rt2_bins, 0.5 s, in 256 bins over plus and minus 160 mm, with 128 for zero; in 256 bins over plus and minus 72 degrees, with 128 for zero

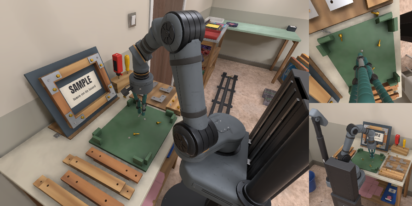R 422 -36 54, -2 -4 -100, -91 -41 3, 11. Base. Camera 124 487 582, 32 -72 -62, -89 -46 7

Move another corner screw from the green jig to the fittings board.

0 87 68 149 100 137 111 237 128 128 128
